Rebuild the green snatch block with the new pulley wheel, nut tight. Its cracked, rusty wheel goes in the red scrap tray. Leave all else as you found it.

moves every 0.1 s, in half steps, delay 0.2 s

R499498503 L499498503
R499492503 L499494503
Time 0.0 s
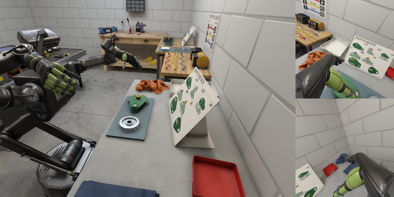C530 R438561378584553512526481405096t515488623i521606624m504606625r487607622l472604602e332562353 L478584487537561430415493448096t515512623i521394624m504394625r487393622l472396602e423595570

R500480500e500482500 L499480503e500482500
R500462500e500464500 L500462500e500464500
R499450503e500454500 L500450500e502454499
R499450503e501454502 L500450500e501454497
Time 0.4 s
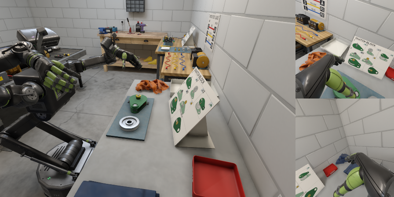C530 R438558378584553512526481405096t515488623i521606624m504606625r487607622l472604602e331560354 L477580488537561430415493448096t515512623i521394624m504394625r487393622l472396602e423593570

R501454502e500456500 L499454503e500456500
R499464503e501462497 L499466503e499462503
R498482501e500478496 L499482503e497478504
Re499494498
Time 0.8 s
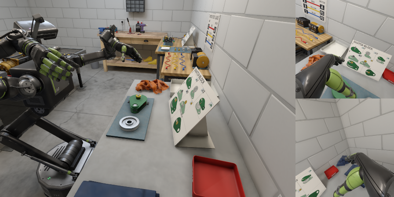C530 R438548378584553512526481405096t515488623i521606624m504606625r487607622l472604602e331550354 L478570488537561430415493448096t515512623i521394624m504394625r487393622l472396602e424583569

hold
hold
R499496503
hold
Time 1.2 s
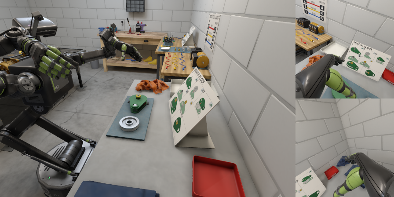C530 R438547378584554512526481405096t515488623i521606624m504606625r487607622l472604602e331547353 L478569488537561430415493448096t515512623i521394624m504394625r487393622l472396602e423581570

hold
Li501500500r500516501l500505502
Li502500500m501500500r500543492l502529507
Li502500500m502500500r502561465l506557491
Lr503546448l507557463
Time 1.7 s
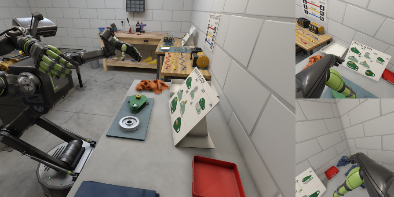C530 R438547378584553512526481405096t515488623i521606624m504606625r487607622l472604602e331547353 L478569488537561430415493448096t515512623i522395624m504394625r487404623l472400604e423580570

Ll504530455
Lr501503482l500506469
Ll500500491
L498500501t500497501i500504501m500503500r500499496l501500496
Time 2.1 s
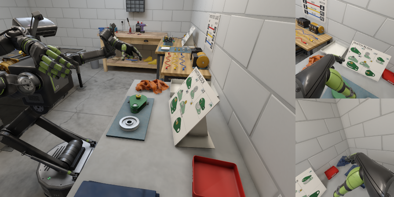C530 R438547378584554512526481405096t515488623i521606624m504606625r487607622l472604602e331547353 L478569488537561430415493448096t515512623i523394624m506394625r490461571l478462567e423580570

L496504502503512501500t500488501i500515501m500512500
L494510506506524503500m500512500
L491514509509532504500t500488500i501511500m500512500l500500499
L489516508512536505500t500489500i501510500m500512500
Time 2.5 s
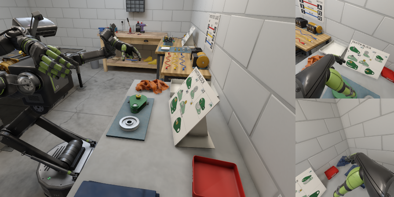C530 R438547378584554512526481405096t515488623i521606624m504606625r487607622l472604602e331547353 L477570488533563429412493453085t515504625i523406626m506402625r490460567l479461560e423581570

L489518508513536502500t500494500i500505500m500511500
L490518507513536502500t500494500i500504500m500505500
L490516507512536501500t500498500i500501500
L489516506512536501500t500485499i499507499m500506499r500500498l500500498
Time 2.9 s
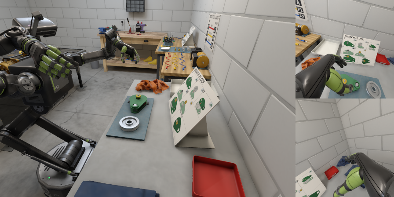C530 R438547378584554512526481405096t515488623i521606624m504606625r487607622l472604602e331547353 L474574489512570429403494477062t515493624i524416626m506416625r490460566l479461560e421584575

L489516506512536501500t500496500i500502500m500502500r500500499l500500499
L488516504511536499500t500501500i500499500l500500501
L488518504512536498500m500498500r500500501l500500501
L488518504512536498500i500499500
